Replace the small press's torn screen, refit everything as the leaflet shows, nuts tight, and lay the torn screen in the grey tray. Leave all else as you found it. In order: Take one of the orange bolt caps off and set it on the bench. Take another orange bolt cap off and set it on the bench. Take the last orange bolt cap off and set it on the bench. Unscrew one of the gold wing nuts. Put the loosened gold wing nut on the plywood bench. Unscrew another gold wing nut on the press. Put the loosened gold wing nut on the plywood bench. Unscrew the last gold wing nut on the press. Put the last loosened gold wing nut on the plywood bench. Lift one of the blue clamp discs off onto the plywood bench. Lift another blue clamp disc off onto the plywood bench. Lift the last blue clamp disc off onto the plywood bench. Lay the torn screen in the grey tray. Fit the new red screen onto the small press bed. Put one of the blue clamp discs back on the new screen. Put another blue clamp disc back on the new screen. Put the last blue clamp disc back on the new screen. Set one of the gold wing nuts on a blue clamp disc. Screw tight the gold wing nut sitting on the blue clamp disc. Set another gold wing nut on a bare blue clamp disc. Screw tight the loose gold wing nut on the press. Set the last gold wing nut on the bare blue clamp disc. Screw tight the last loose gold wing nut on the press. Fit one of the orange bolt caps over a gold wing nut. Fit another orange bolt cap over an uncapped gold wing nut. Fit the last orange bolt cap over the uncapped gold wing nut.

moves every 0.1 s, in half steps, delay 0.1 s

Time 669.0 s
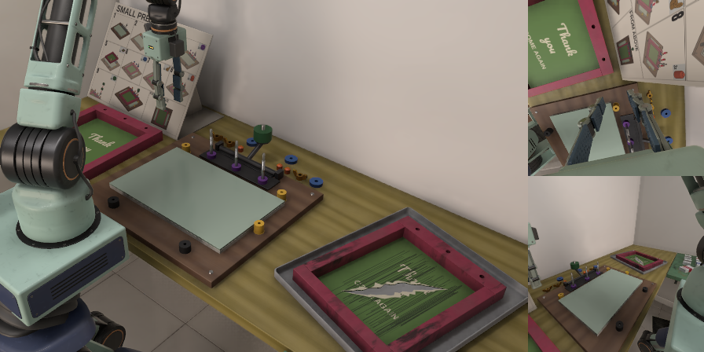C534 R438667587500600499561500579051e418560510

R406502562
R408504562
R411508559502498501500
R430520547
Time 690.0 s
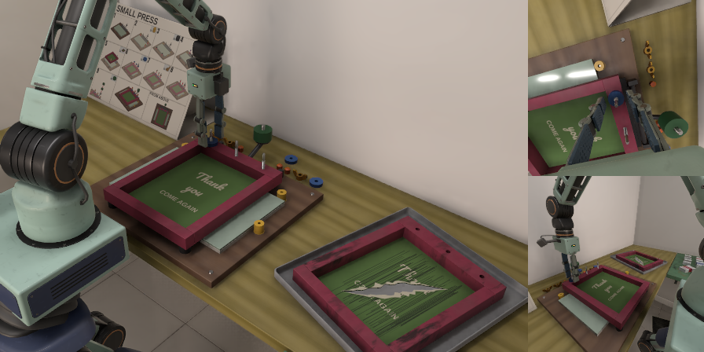C534 R469680563500600500563500578048e432558503

R502438501e484482479
R520448503e493492489
R543468505
R573486509
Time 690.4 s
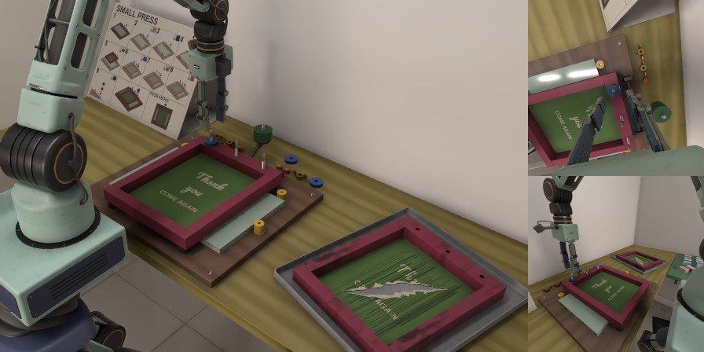C534 R472669564501600500563499578048e429555499

R593494512
R602500513
R602500513
R603500514
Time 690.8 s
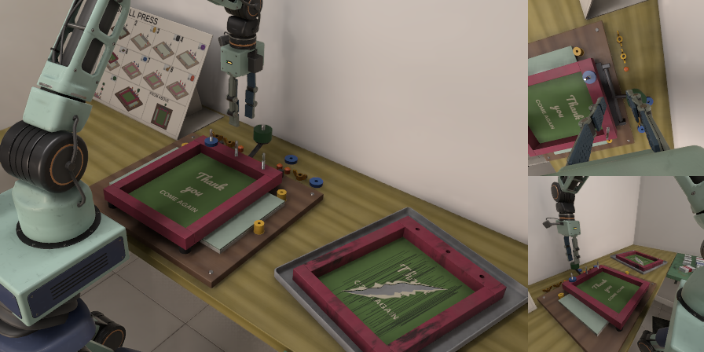C534 R492667566500600500563500578048e439561504

R601502515
R599512514
R591524512
R573550509
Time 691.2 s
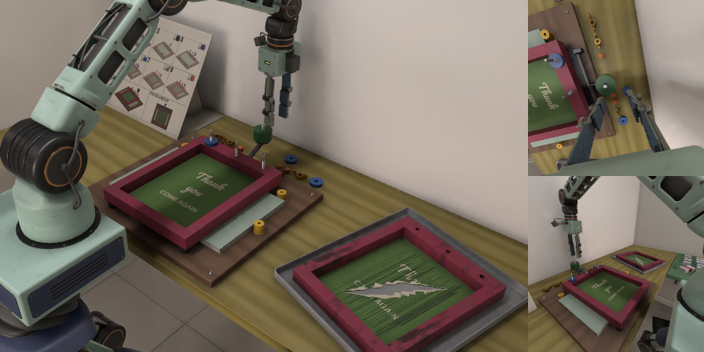C534 R513669570500600500563501578048e452573509

R546572508
R523588506
R508588503
R502568501
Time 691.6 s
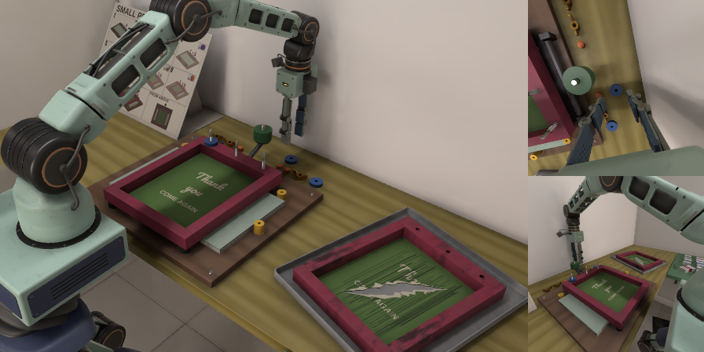C534 R522685571500600500563501578048e461587513

R500544500
R500518500
hold
hold
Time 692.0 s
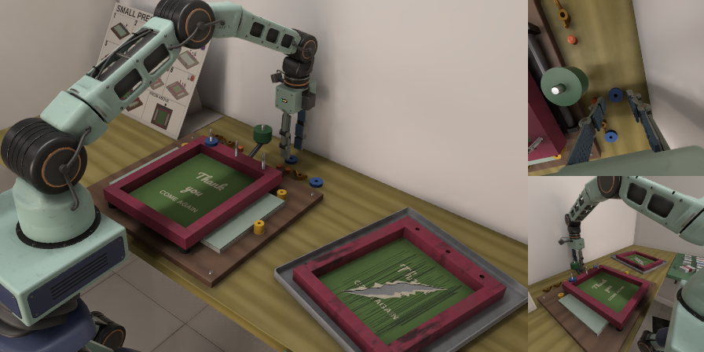C534 R522693571500600500563500578048e463591515

hold
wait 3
R498520499500502500500
R498538499
R500534500
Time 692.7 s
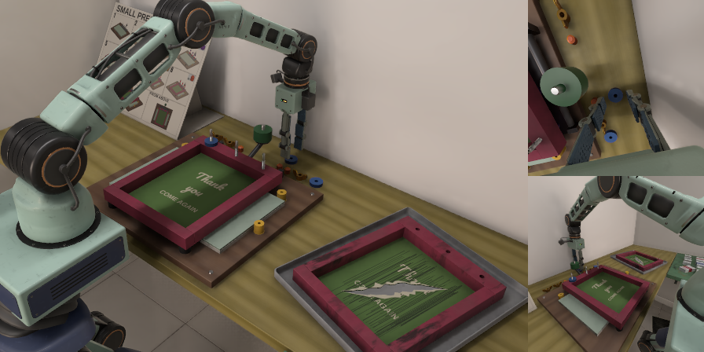C534 R522694571500600500563500578048e463591515

R502514501500500500476
Re495504507
R500500500500498500500
hold
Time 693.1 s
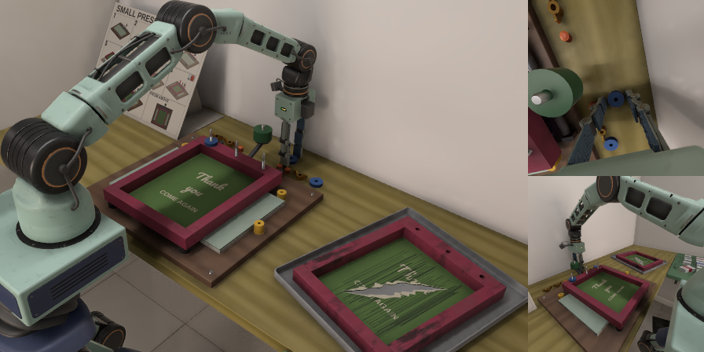C534 R522699571500600500563500577041e463594516

hold
hold
R499496502
R500478500
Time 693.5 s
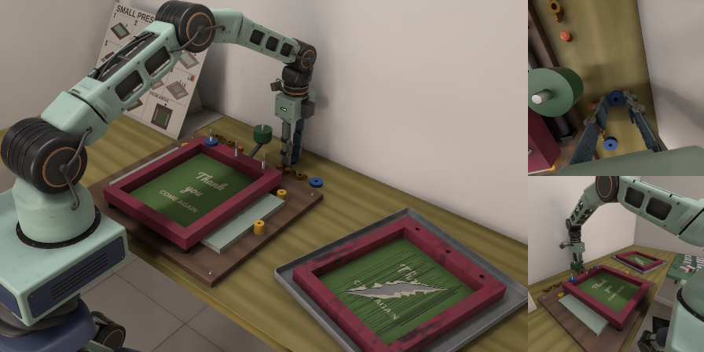C534 R522699571500600500563500578034e463594516

R500456500
R498430499
R498412499
R494404498
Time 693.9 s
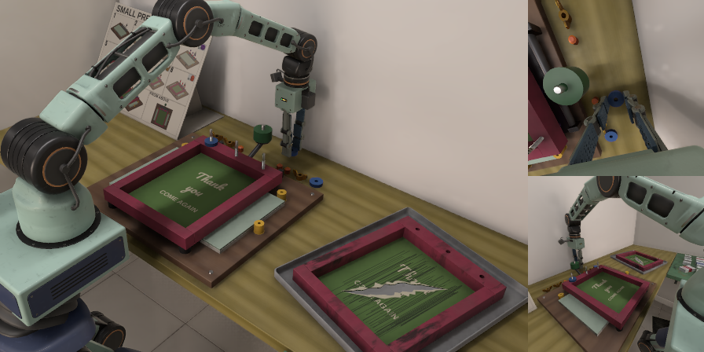C534 R522690571500600500563500578033e461589515

R487408493
R465424485
R443444475
R425468467
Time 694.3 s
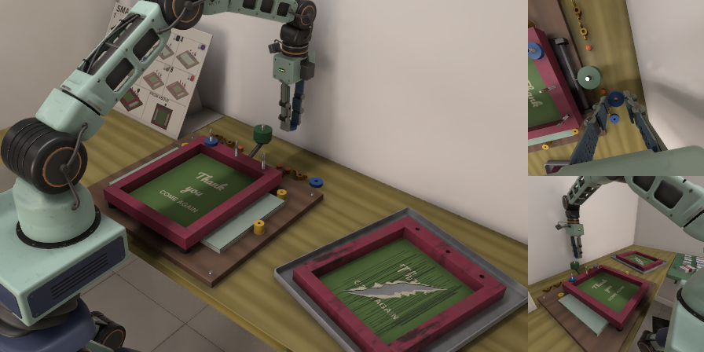C534 R519671569500600500563499578033e457578510

R416488461
R415500463
R422500468
R441500475
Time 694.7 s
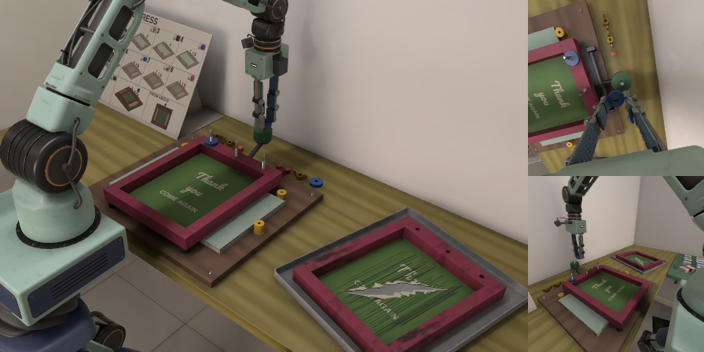C534 R501667561501600501563499578033e445563502

R464500483
R484500492
hold
hold
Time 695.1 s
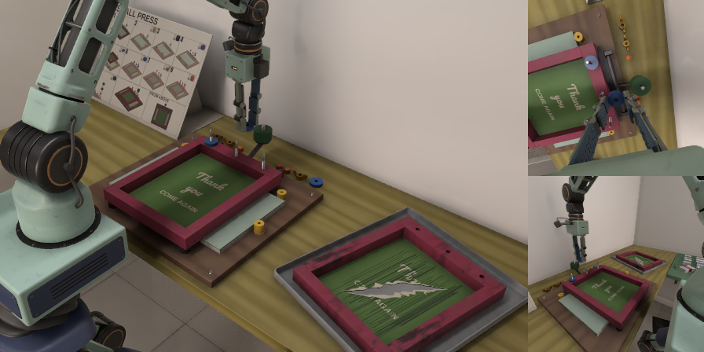C534 R492667557500600500563500578033e439558499

hold
hold
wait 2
R487502483
R474504467e477480481
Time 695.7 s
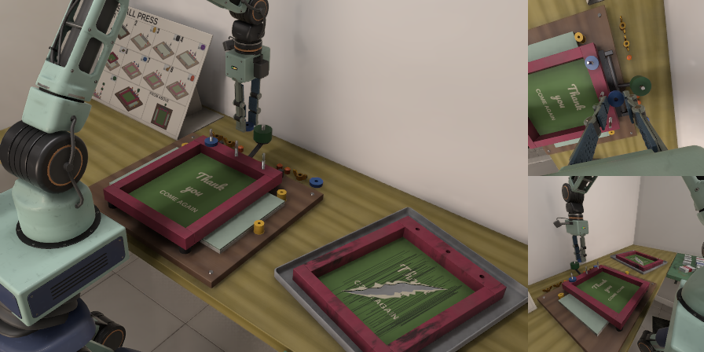C534 R492667557500600500563500578033e439558499

R469508463
R473516469
R486518480
R496516494
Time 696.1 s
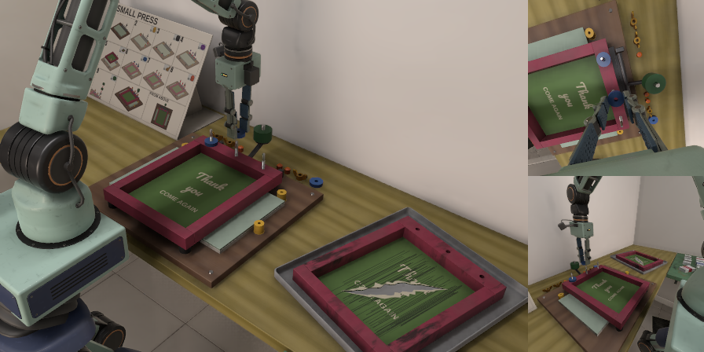C534 R487669550501600500563499578033e435554494

R500518500
R502522501
R500514500
hold
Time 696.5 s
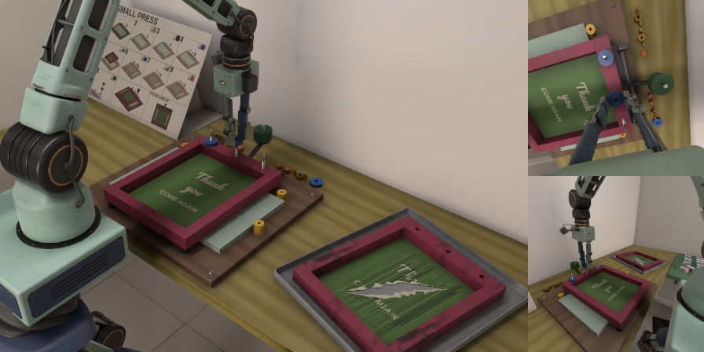C534 R486673549500600500563500578033e436555496

R500500500
hold
hold
hold
R500512500
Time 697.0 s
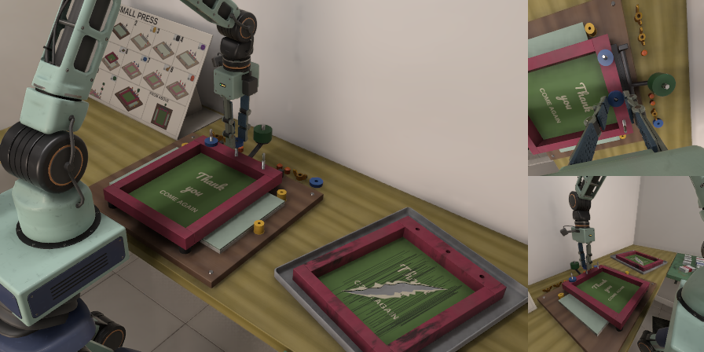C534 R486674549500600500563500578033e436555496

R500524500
R500534500
R500536500
R500528500
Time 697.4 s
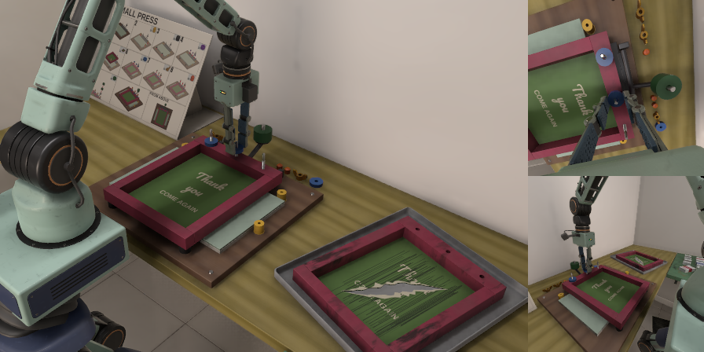C534 R486680549500600500563500578033e438557498

R500514500
hold
R500502500
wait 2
R499502502500500500514
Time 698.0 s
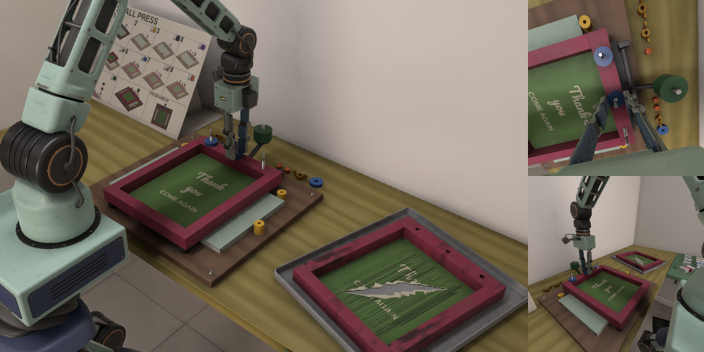C534 R486682549500600500563500578033e439558499

hold
hold
hold
R500490500
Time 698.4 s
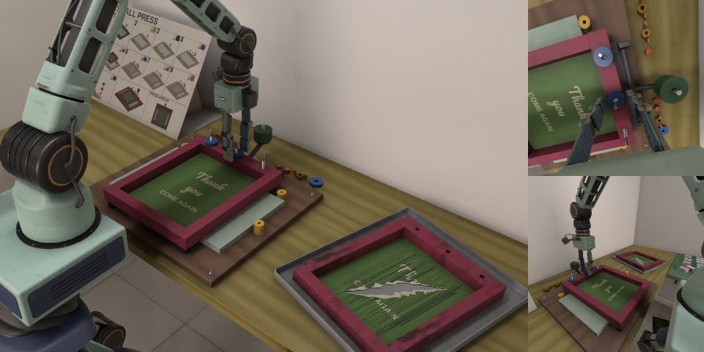C534 R486683550500600500563500578048e439558499

R500476500
R501456498
R500438500
R513440498
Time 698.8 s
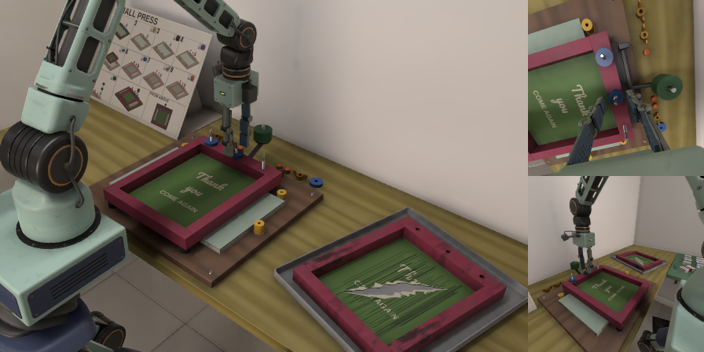C534 R486677550500600500563500578048e437556497

R536458496
R568478493
R595490489
R611498487
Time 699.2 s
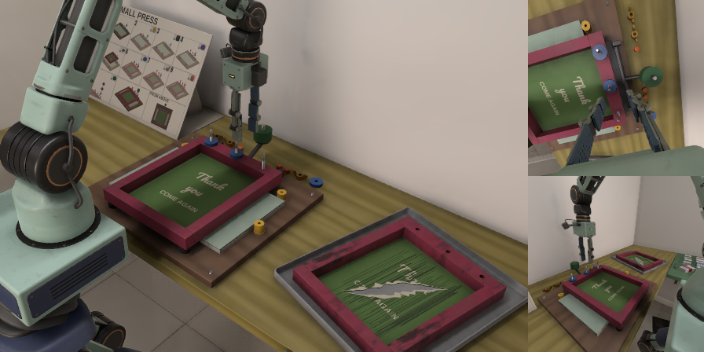C534 R494668549500600500563500578048e439555495

R614500485e559544519
R613502487
R612506489
R604524488
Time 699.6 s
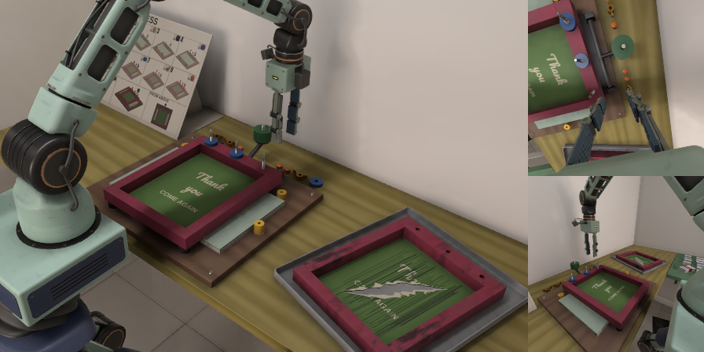C534 R518667546500600500563500578048e452565498

R582552491
R554580496
R526598499
R506592500
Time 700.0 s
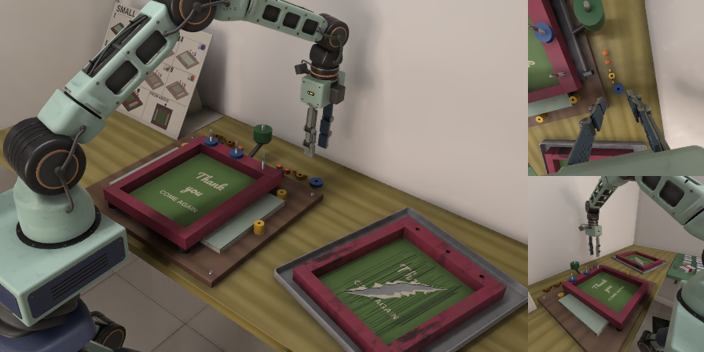C534 R536678545499600500563501578048e466579501

R500568500
R500536500
R500514500
hold
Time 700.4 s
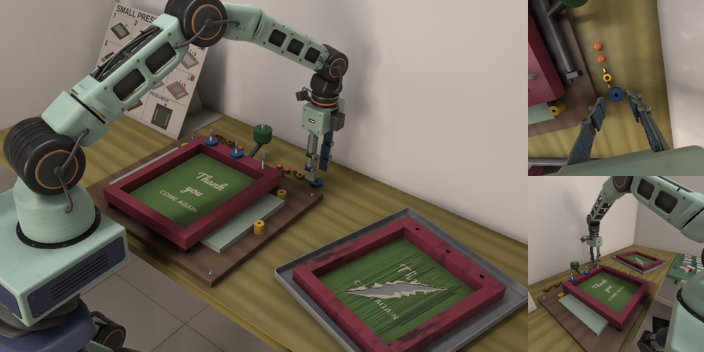C534 R537693544500600500563500578048e470585503

hold
hold
hold
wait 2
R500520500500502500500
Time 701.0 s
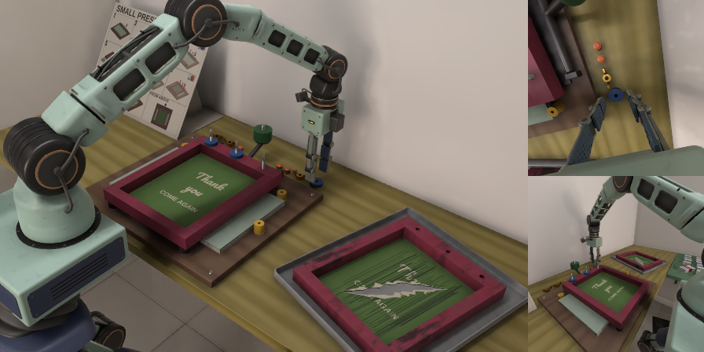C534 R537693545500600500563500578048e469585503

R500538500
R499534502
R499514502500500500476
hold
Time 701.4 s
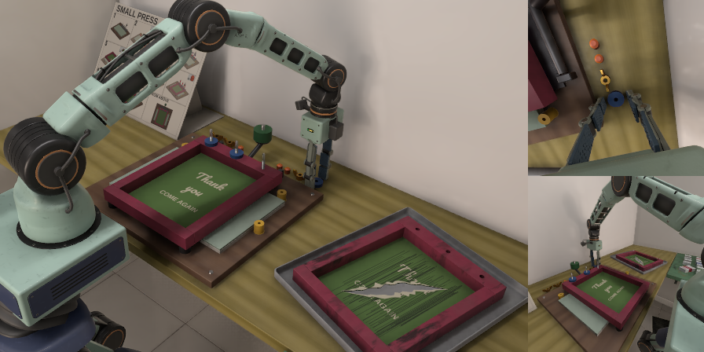C534 R537699545500600500563500577048e471588504

R500502500500498500500
hold
hold
hold
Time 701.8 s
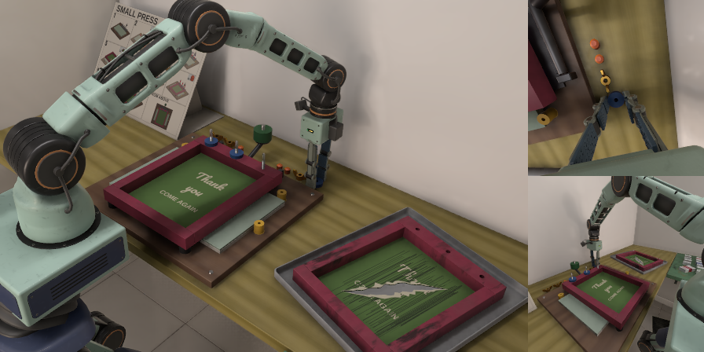C534 R537699545500600500563500578034e471588504

R500496500
R500480500
R500454500
R500424500
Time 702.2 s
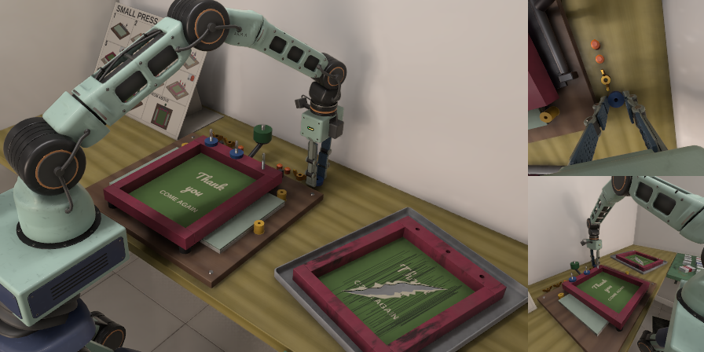C534 R537696545500600500563500578033e470587504

R498404499e476460491
R490396499
R477400500
R449424501
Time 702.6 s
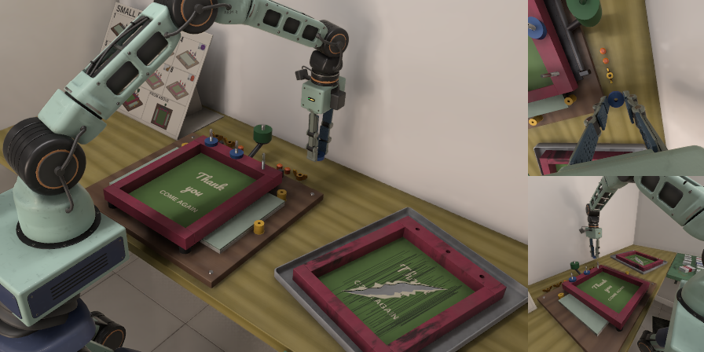C534 R536676545500600500563499578033e466578501

R420454499
R403480497
R403492499
R423500500
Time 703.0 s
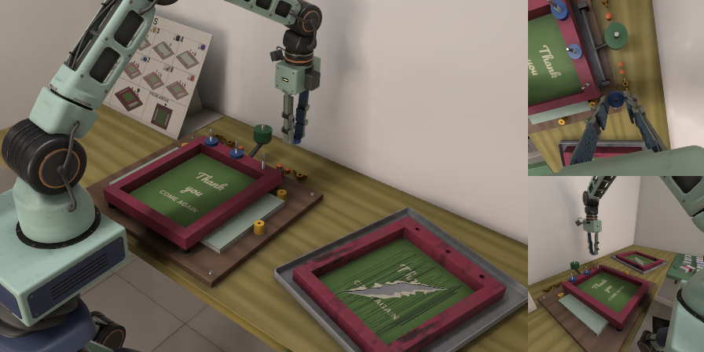C534 R518667544501600500563499578033e453565497

R451500500
R479502499
hold
R500500500
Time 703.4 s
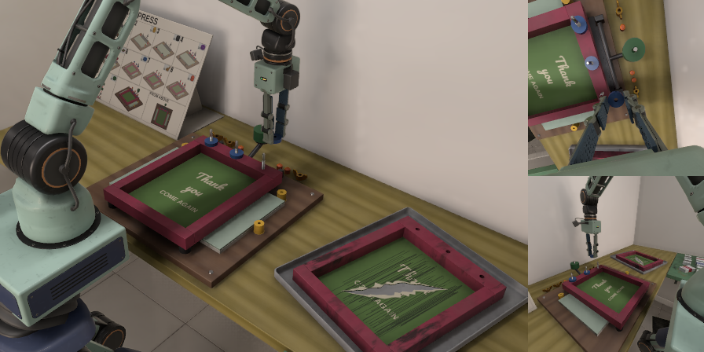C534 R509667544500600500563500578033e446559495

hold
hold
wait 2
R486500485
R474504467
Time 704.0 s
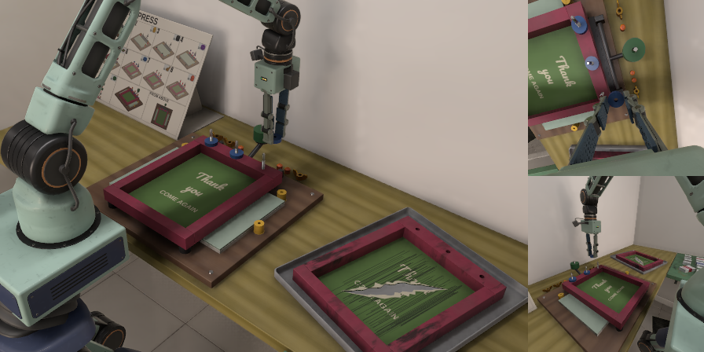C534 R509667544500600500563500578033e447559495

R469508463
R473516469
R485518482
R496518494
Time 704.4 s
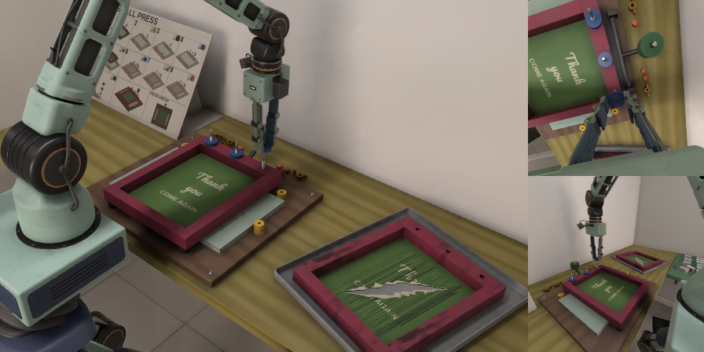C534 R503670536500600500563500578033e443555490

R500520500
R500522500
R500512500
R500504500
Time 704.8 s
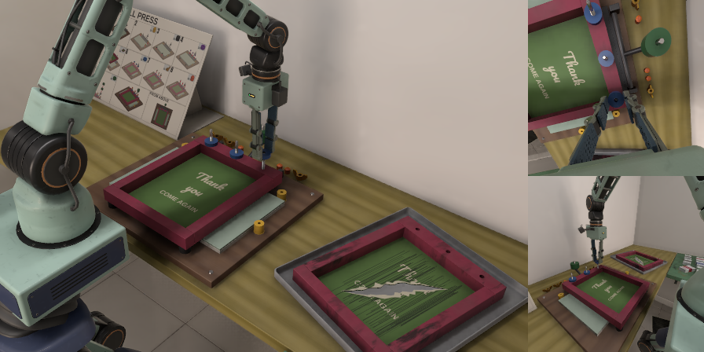C534 R503674536500600500563500578033e444556491

hold
R500500500
R500502500
R500512500
R500524500
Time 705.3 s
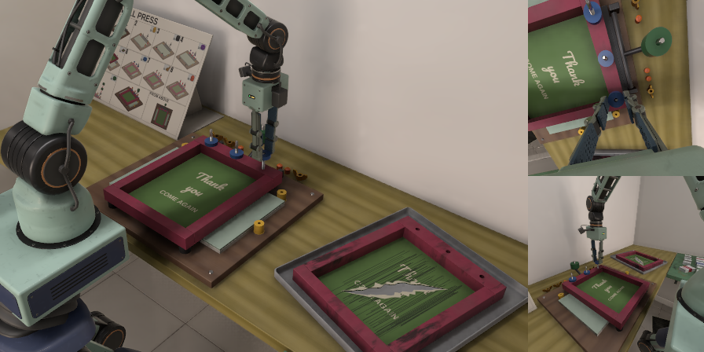C534 R503674536500600500563500578033e444556491

R500532500
R500534500
R500526500e505510515
R500516500
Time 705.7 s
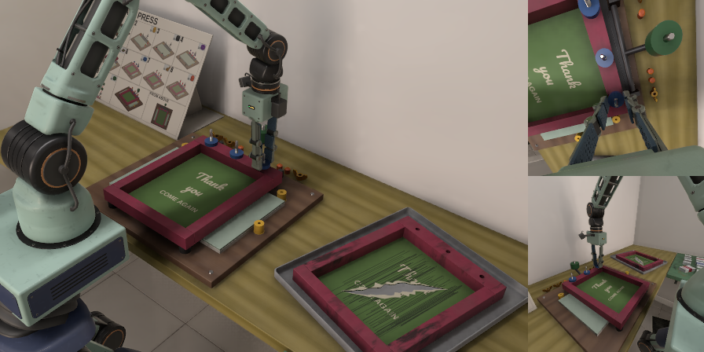C534 R503681536500600500563500578033e446558493

hold
hold
R502502501
hold
R500502500500500500514
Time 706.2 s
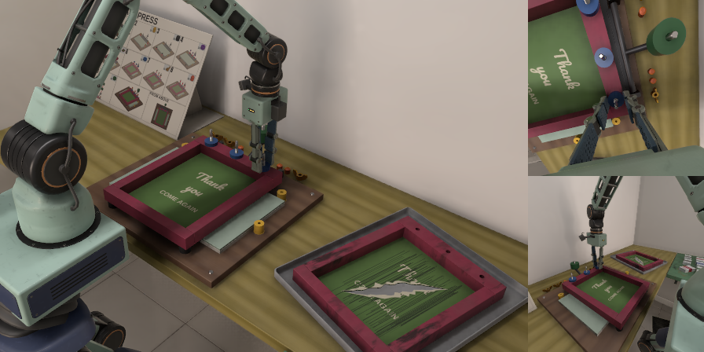C534 R503682536500600500563500578033e446559495

R500502500
hold
hold
R500496500
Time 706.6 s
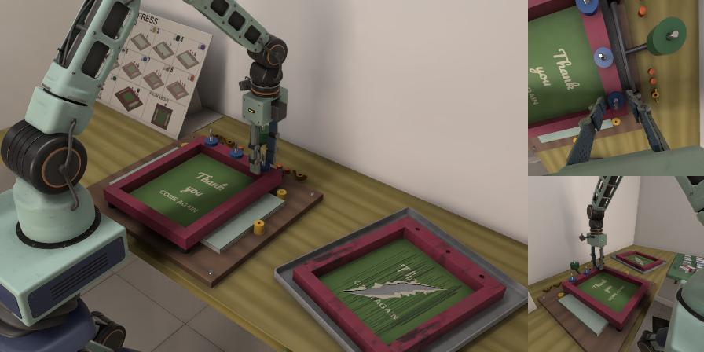C534 R503683536500600500563500578048e446559495

R500482500
R500466500
R500446500
R502438501500500500484
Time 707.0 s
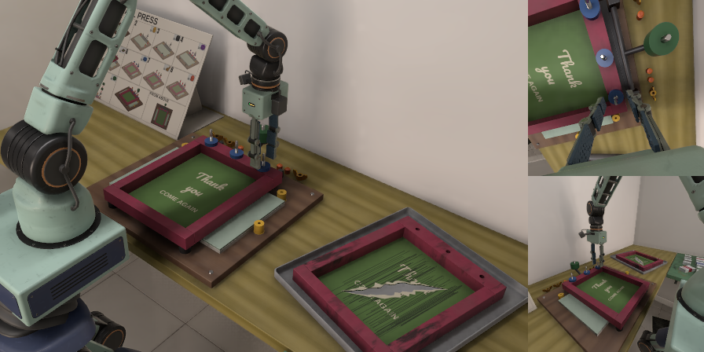C534 R503677536500600500563500578048e445558494

R516448510
R534470518
R557486531
R572496541
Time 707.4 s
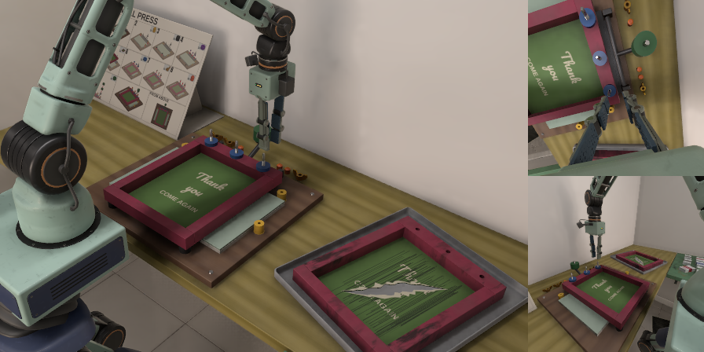C534 R508668539500600500563500578032e444556492

R577512545
R574532541
R557558531
R538578520
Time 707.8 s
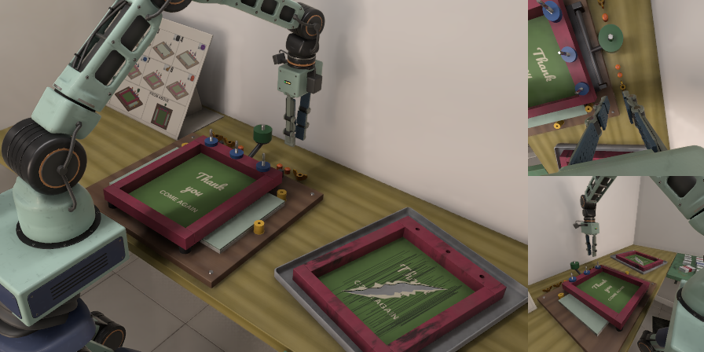C534 R524672548500600500563501578032e456568500

R517586511
R505582504e513534522
R498562499
R498538499
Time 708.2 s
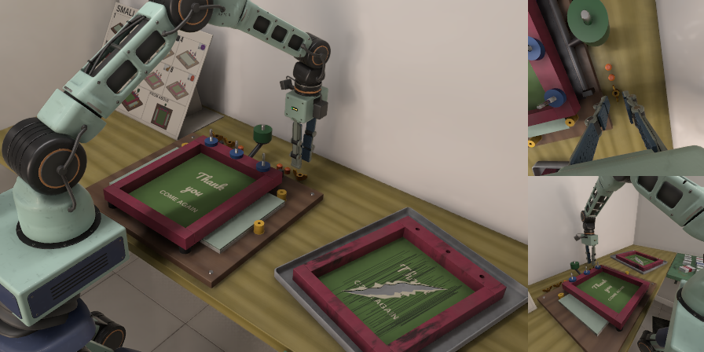C534 R527690550499600500563501578032e463579505

R500518500
hold
hold
hold
hold
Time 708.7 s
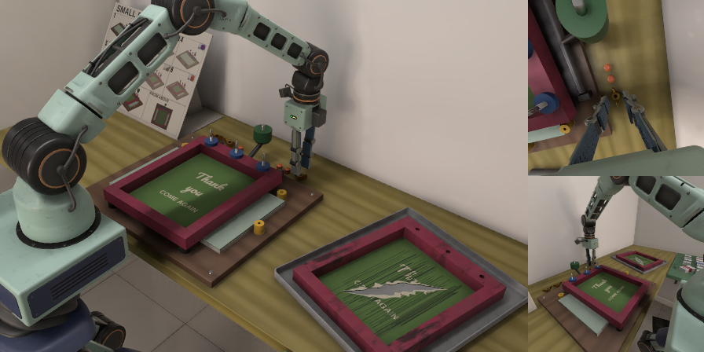C534 R527693550500600500563500578032e464581506

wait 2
R500508500
R500518500
R498526499500502500500
R498526499
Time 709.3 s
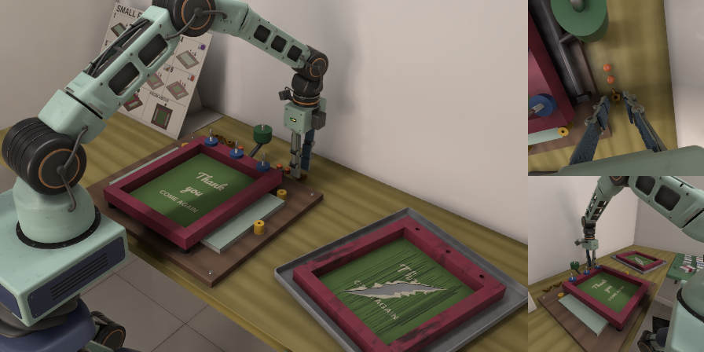C534 R527696550500600500563500578032e464582506

R500520500
R502512501500500500477
hold
R500500500500498500500
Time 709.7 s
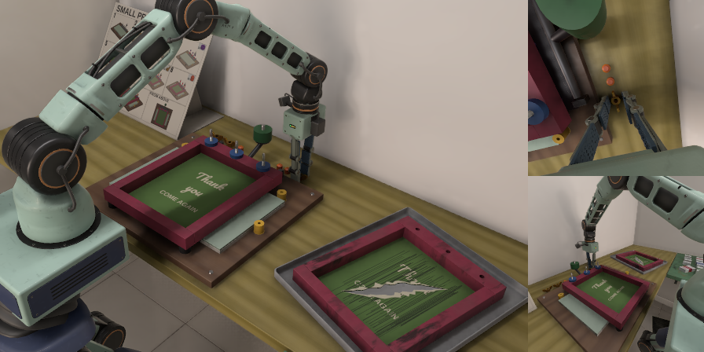C534 R527699550500600500563500577025e465584507

hold
hold
hold
R500496500
